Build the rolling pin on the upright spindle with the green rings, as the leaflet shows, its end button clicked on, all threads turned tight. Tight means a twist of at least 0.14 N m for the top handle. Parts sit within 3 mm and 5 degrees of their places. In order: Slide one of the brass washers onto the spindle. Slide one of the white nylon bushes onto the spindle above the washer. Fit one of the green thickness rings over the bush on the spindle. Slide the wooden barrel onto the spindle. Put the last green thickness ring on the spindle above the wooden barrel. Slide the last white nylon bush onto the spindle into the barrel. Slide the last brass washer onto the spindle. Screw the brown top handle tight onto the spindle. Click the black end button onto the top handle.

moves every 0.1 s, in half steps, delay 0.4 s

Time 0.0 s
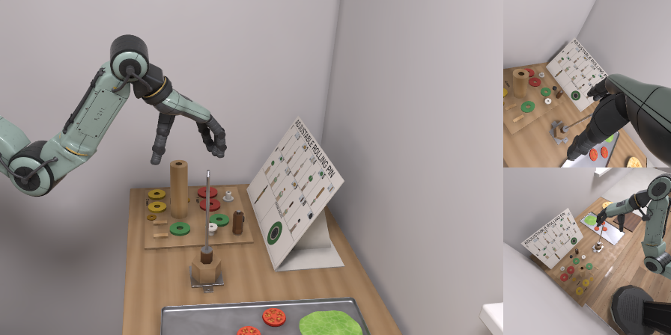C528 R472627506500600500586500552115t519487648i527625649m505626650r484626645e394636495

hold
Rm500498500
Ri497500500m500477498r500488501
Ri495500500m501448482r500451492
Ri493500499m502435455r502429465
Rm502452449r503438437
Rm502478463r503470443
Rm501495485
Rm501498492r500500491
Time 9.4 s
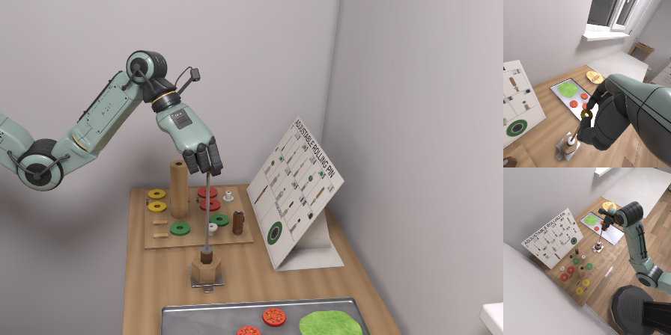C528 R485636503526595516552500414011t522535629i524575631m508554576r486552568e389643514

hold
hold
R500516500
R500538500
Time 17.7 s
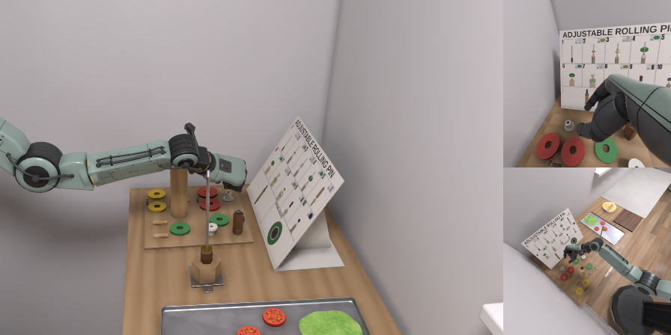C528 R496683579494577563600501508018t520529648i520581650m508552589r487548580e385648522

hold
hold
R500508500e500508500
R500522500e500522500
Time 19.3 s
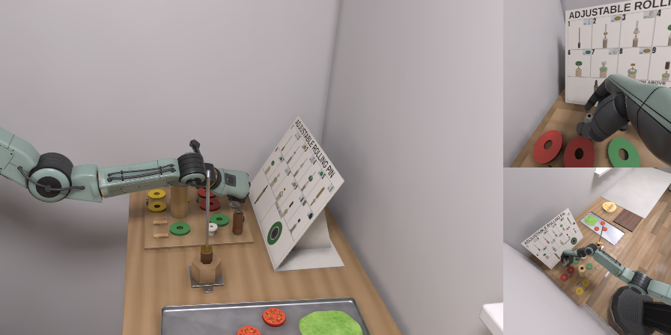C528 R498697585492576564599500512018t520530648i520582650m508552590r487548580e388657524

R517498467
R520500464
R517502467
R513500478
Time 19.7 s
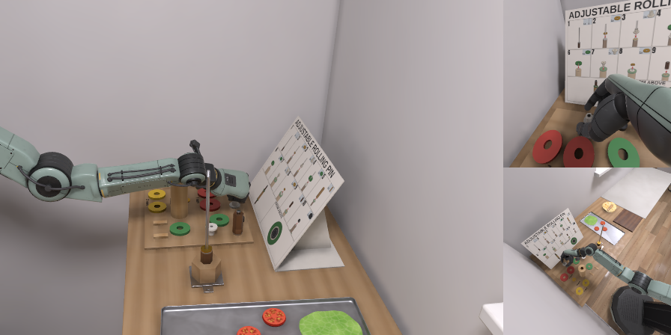C528 R498697585492576564599500512018t520530648i520582650m508552590r487548580e388657524

R506500487
hold
R500500500
hold
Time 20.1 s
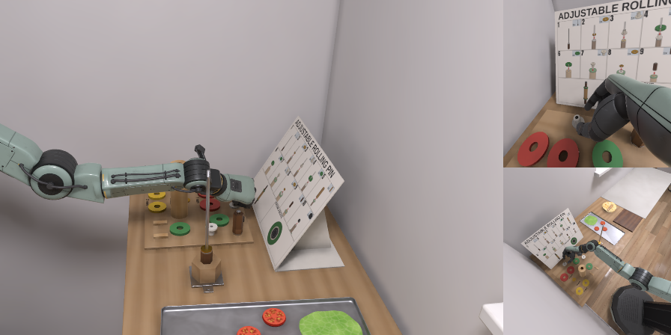C528 R502697578492576564599500512018t520530648i520582650m508552590r487548580e392653521

R499502503
R498512516
R496522529499498498500
R496526534
R497524531t500501500
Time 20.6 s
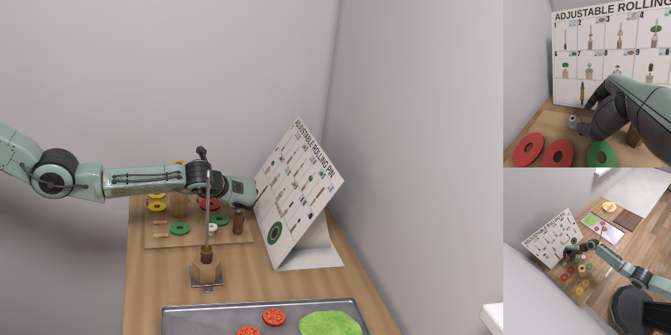C528 R503697576492576564599500512018t520530648i520582650m508552590r487548580e393652520

R499520524t500504500i500496500
R499516515500502500500
R498510507t499504500
Rt499503500i500496500
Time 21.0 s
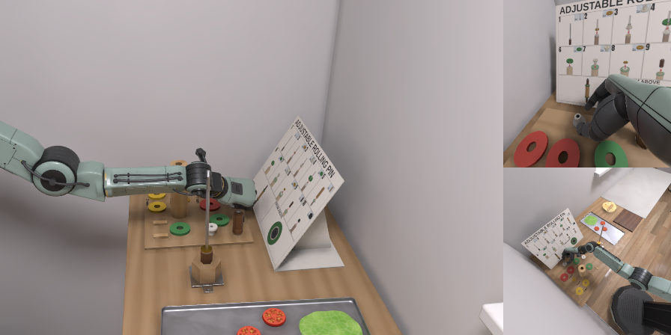C528 R502701581492577564599500513018t520530648i520582650m508552590r487548580e393651523

Rt499503500i500496500
Rt500503500i500496500
Rt500504500i500496500
Ri500496500
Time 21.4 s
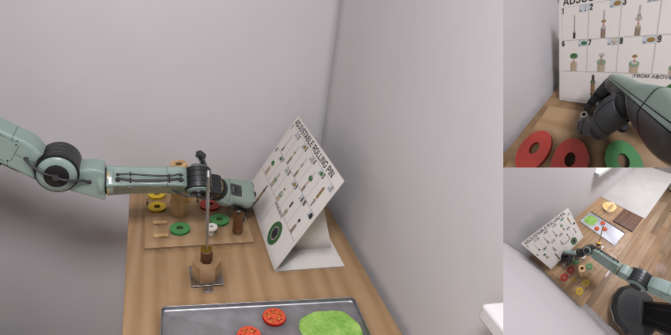C528 R502705585492577564599500512013t520533648i521579650m508552590r487548580e393650525

Rt500504500i500496500
Rt500499500i500499500
Rt501504499i501496499m500500499r500500499
Rt501508497i501492497m500500496r500500496
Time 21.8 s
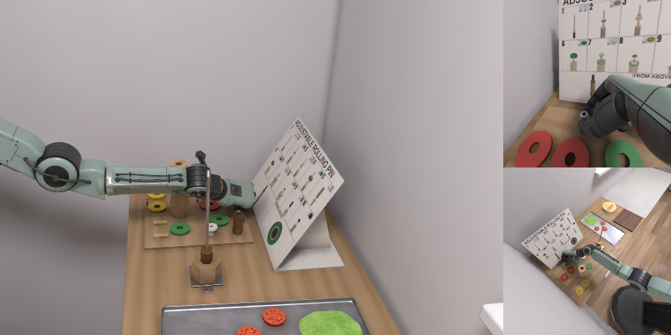C528 R502705585493577564599500512007t519537648i521574650m508552590r487548580e393650525

Rt501511497i501490497
Rm500500496r500500496
R500498500t501510497i501490497m500500496r500500497
R500488500i502490497m500500496r500500497
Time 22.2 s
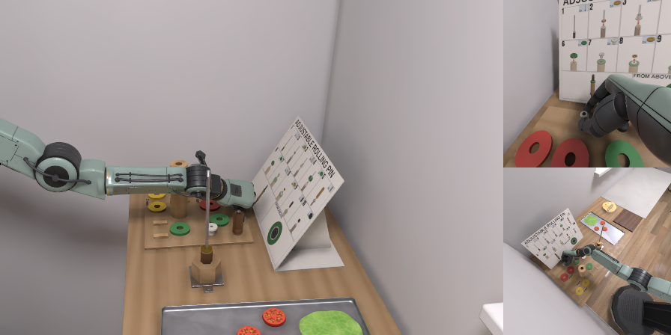C528 R502705585493577564599500512005t519538649i521572650m508552589r487548580e393650525

R499476498m500500496r500500497
R497460493500504500500m500500496r500501497
R494448485500510500500
R491442476500516500500m500500496r500501497
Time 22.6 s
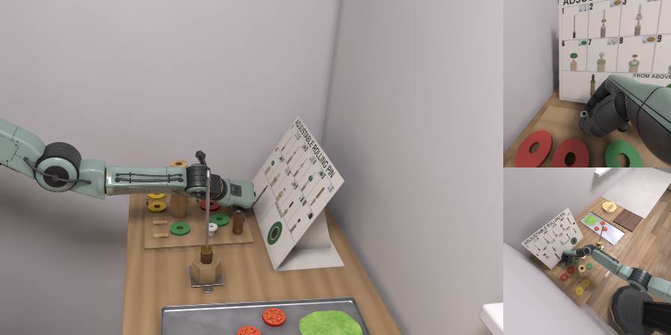C528 R502705585493577564599500512003t519540648i521571650m508553584r487548575e393650525

R488440468500520500500
R486440465500522500500m500501497r500501497
R486434458500526500500
R483430451501530502500
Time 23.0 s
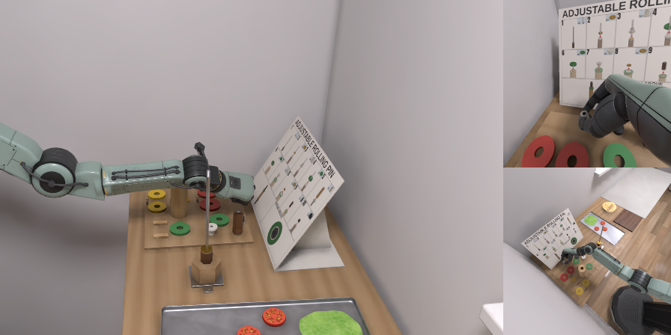C528 R501697583495577564600500508003t519540648i522571650m508553580r487549571e390655524

R482428447501534502500t502509498r500501499
R483428444500534500500
R483430446500534500500
R483434446501536502500
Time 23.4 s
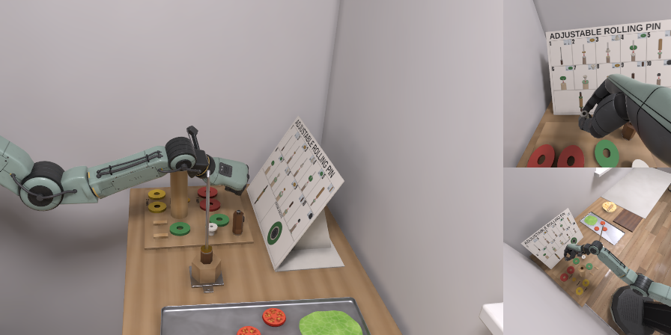C528 R499683575507577564600499490003t519540648i522571650m508553576r487550568e383664522

R484434448499536503500
R486436447498536501500
R485436446498536501500
R485438446498536501500
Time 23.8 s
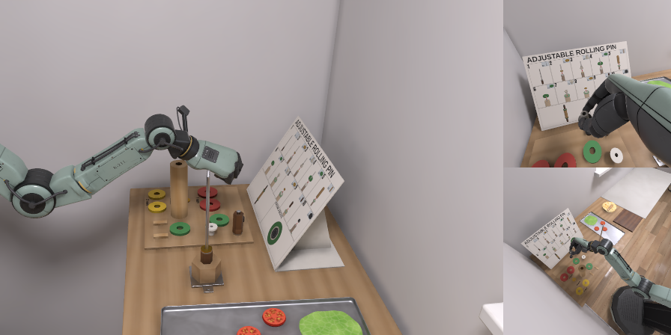C528 R496667563524576560593499464004t519540648i522571650m508554576r487551567e378668522

R485438444500536500500
R486440441501536502500
R487440439499536503500
R485442435498536501500
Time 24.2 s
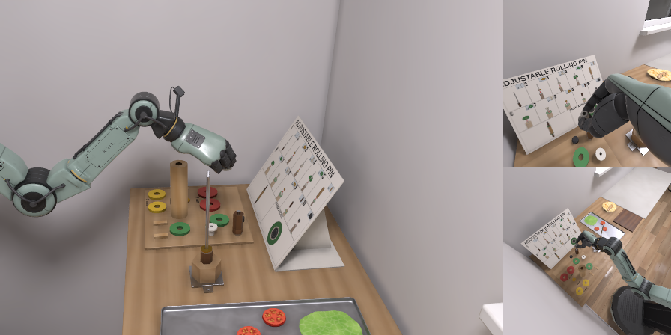C528 R493653550539576552580500440004t519540648i522571650m508554576r487551567e379667523

R485446429498536501500
R486450424499534503500
R487460423499532503500
R488472425498528501500
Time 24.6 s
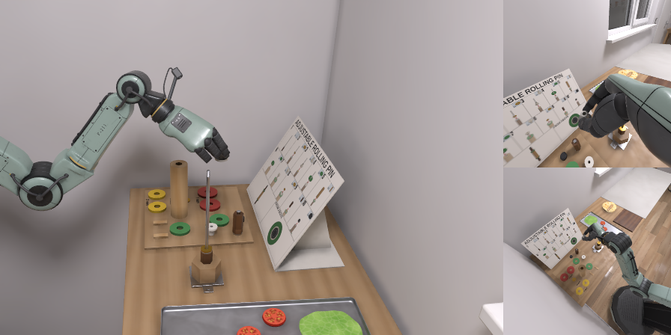C528 R490640537552576539560500420004t519540648i522571650m508554576r487551567e383663524

R488486432498524501500
R491496437498520501500
R493502449498512501500
R494506462500508500500
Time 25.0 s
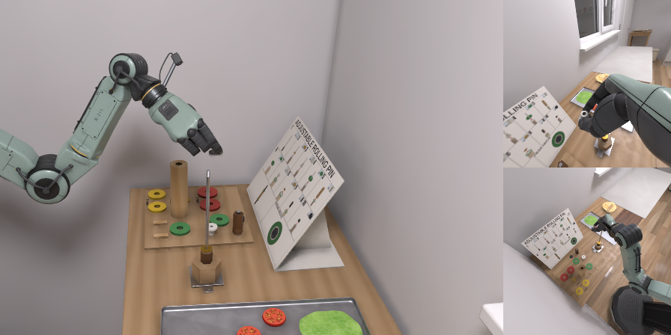C528 R487629520560576525538500408004t519540648i522571650m508554576r487551567e388658523

R496506480
Rt503510498i501490497
R500500500498500501500
hold
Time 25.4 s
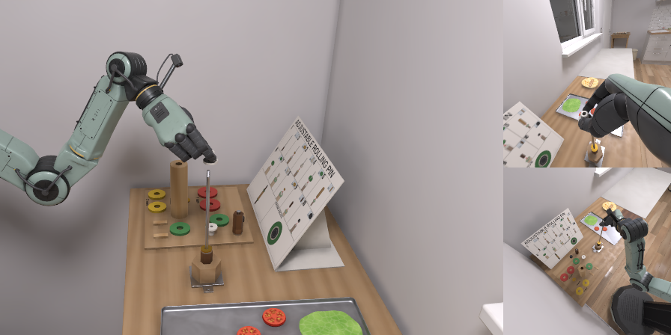C528 R484627506563576516525500403004t519540648i522571650m508554576r487551567e389657519

R500500500
R498506501
R498510501
R499512503
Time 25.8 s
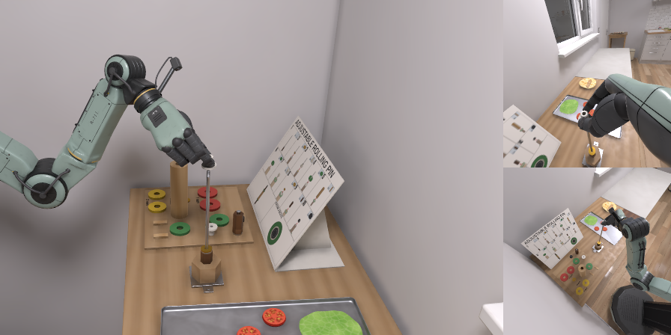C528 R484628503563576515523500403004t520540648i522571650m508554576r487551567e389658518

R500512500
R500512500
R500512500
hold
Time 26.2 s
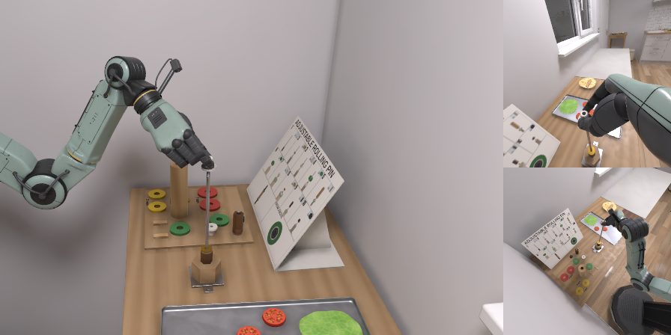C528 R484629503563576514523500403004t521540649i521571650m508554576r487551567e388659518

hold
Rt500510497
hold
R500502500
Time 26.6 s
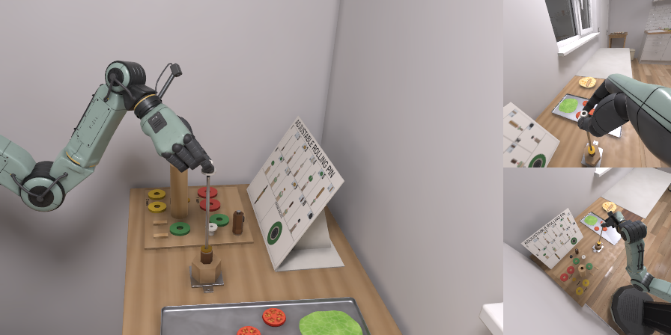C528 R484632503563576514523499403004t521540649i521571650m508554576r487551567e386660518

R500516500
R498534501
R500554500
R500570500
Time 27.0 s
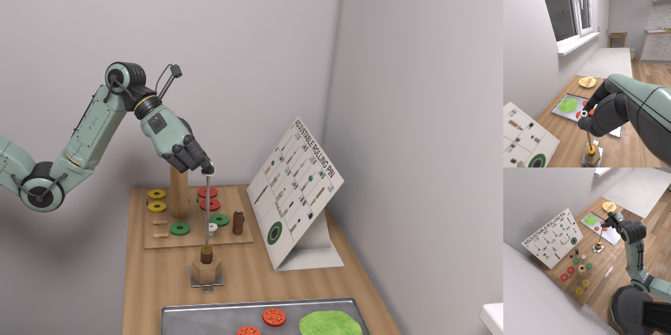C528 R484632503563576514523500403003t520540648i521571650m508554576r487551567e386660518

R500580500
R500582500
R500582500
R499582498
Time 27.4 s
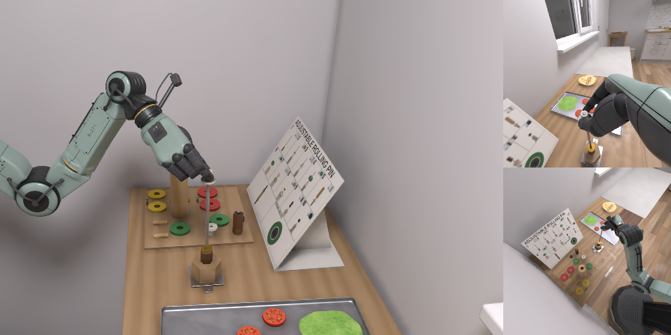C528 R484639503563576515523500403003t520540648i521571650m508554576r487551567e383665517

R497582499
R498582501
R500576500
R500566500
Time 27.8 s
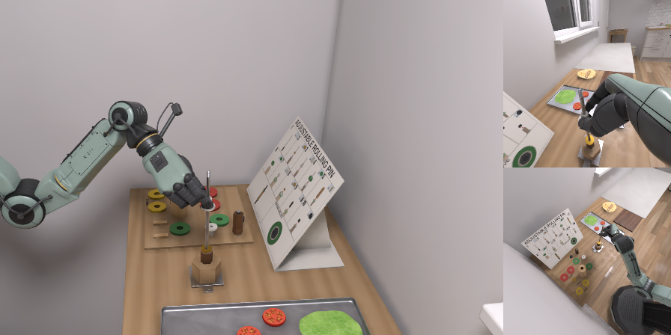C528 R484657503563576514523500403003t520540648i521571650m508554576r487551567e373673516

R498548501
R498532501
R500522500
R500516500t502508498i501492498
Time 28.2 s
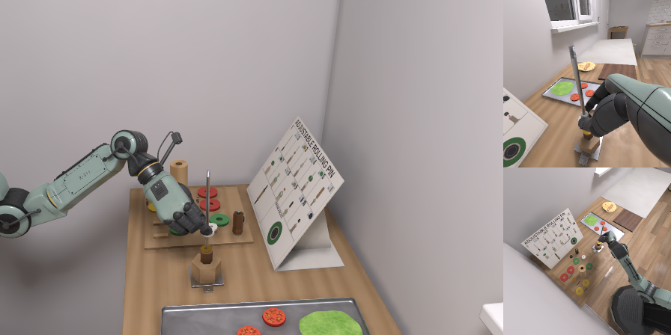C528 R484675503563576515523500403003t520540648i521571650m508554576r487551567e364679515

R500508500t501503499i501497499
Rt500499500i500500499
Ri500501500
R500500500t500499500
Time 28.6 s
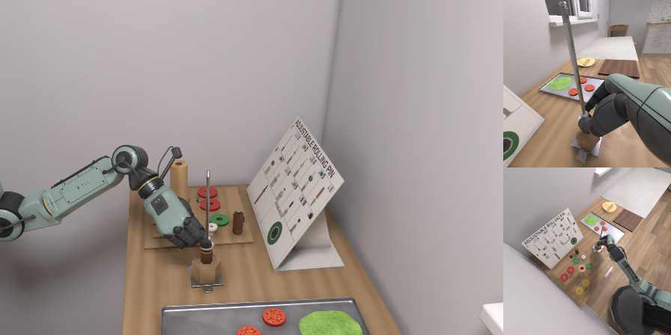C528 R484684503563576515523500403003t520540648i521571650m508554576r487551567e361681515

Rt500499500i500501500
Rt500497500i500502500
Rt500494500i499507500m500500502r500499503
Rt500494500m500497505r500499506
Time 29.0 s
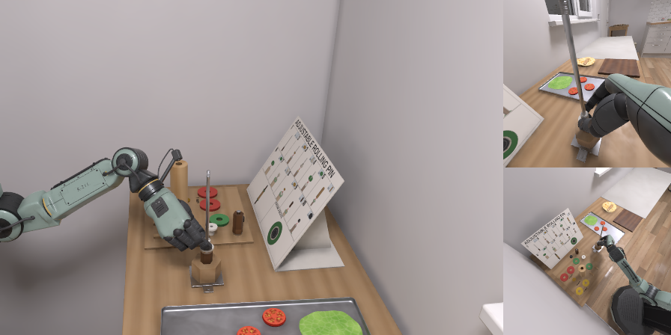C528 R484685503563576514523500403006t520539649i521573650m508554576r487551567e360682515

Rm500499508r500499507
Rm500500505r500499507
Rm500500503r500499506
Rm500500503r500499505
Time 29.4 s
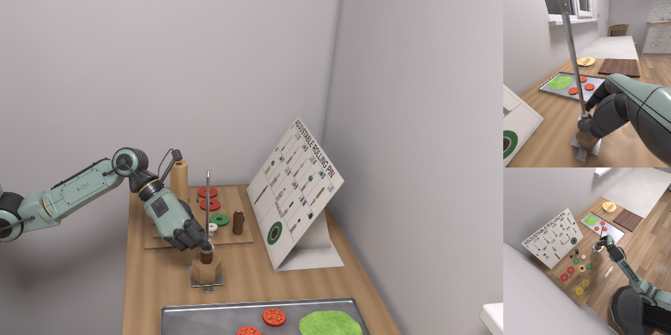C528 R484685503563576514523500403010t520536649i521576650m508554576r487551568e360682515

Rr500499503
Rm500500503
Rm500500503
hold
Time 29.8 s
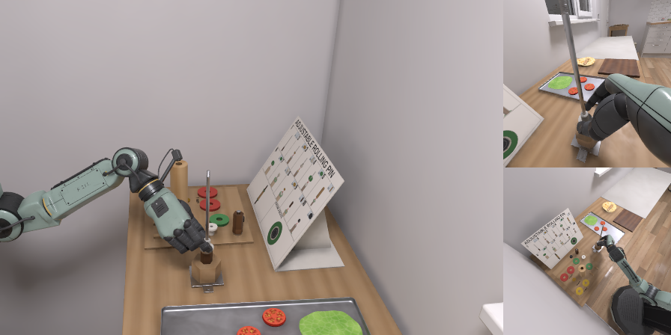C528 R484685503563576514523500403016t519532649i521581650m508552583r487549577e360682515

R497500499m500500503
R486494497m500501502
R474488493t500499500i499501500
R464486497t500495500i499504500
R462488506500498500500t500492500i499508500
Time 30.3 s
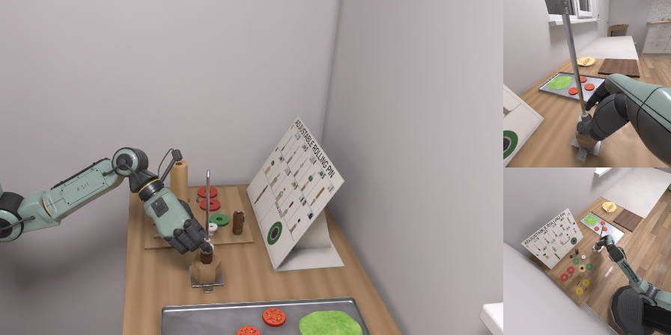C528 R484685503563576514523500403016t519532649i521581650m508552588r487548580e361682515

R461498526500494500500
R462510547500490500500
R459518565502484499500
R459524576502482499500
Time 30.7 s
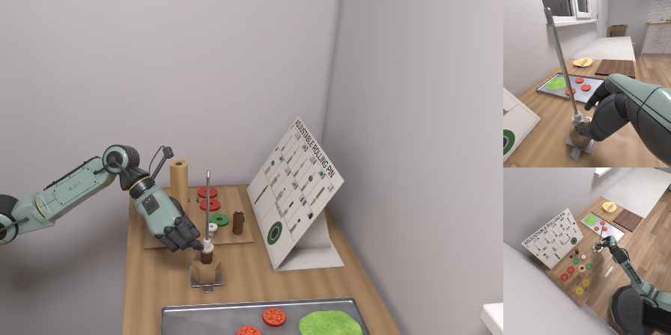C528 R478682502563576515523500403020t519529649i520583650m508553589r487548580e357683514

R461530582502478499500
R463532583501474497500
R467532575501474497500
R469530570502474499500
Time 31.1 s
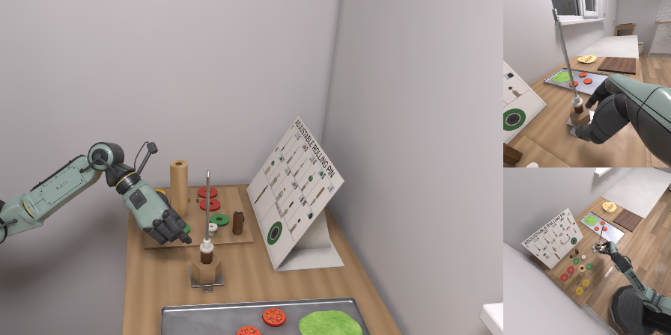C528 R469685514562576521532500405028t519524649i519589650m508553589r487548580e349687516

R474528561502478499500
R478524554502482499500
R484522543502488499500
R491516531502492499500
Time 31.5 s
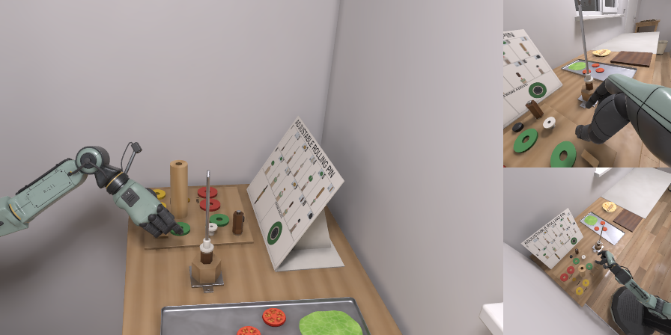C528 R461692532558575532549499413028t519524649i519589650m508553589r487548580e337691517

R494510517
R498504505
hold
hold
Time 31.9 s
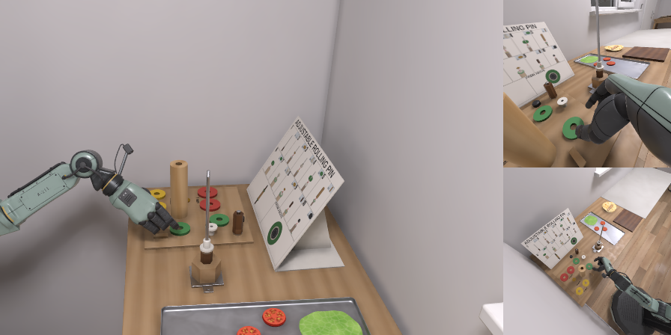C528 R456697543555574539558500419028t519524649i519589650m508553589r487548580e331692516

R514508508
R526518518
R528524521
R524524517t500503500i500497499
R514522509t500506500i500493500
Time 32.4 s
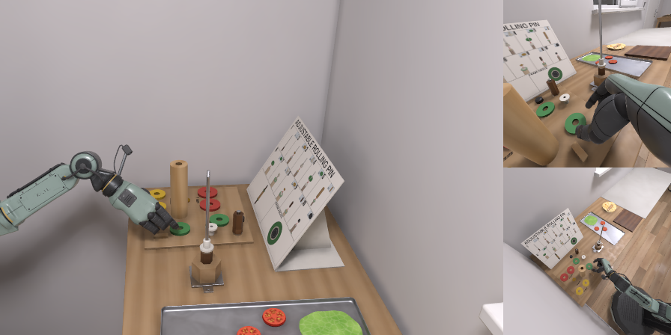C528 R456698544554574540559500419028t519524649i519589650m508553589r487548580e330693516

R503520503i500494500
R500512500t500504500
Rt500504500i501495500
Rt500499500i501494500
